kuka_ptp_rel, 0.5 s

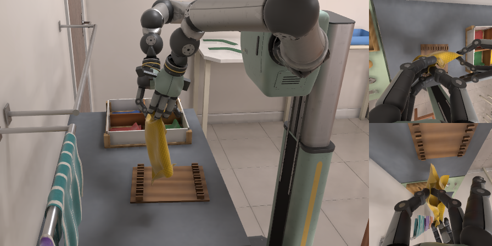R joints 88 33 -86 115 -59 1 -2, 471 53 267, 6 56 -82, -100 10 -1, 0, tips 0 -10 146, 23 89 140, 0 6 148, -23 89 140. L joints 138 54 -125 135 -57 10 -108, 460 179 329, 27 -24 -93, -18 -96 20, 0, tips 0 6 143, 23 3 145, 0 -11 149, -23 2 145. Torso joints 800. Base. Camera 552 1204 800, -15 -89 -44, -99 15 3

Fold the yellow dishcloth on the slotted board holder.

R: PTP_REL {A1 8.83, A2 -7.42, A3 -1.84, A4 -4.69, A5 -9.57, A6 6.58, A7 1.98}
L: PTP_REL {A1 -5.22, A2 4.40, A3 2.04, A4 -2.44, A5 1.17, A6 2.27, A7 -4.57}
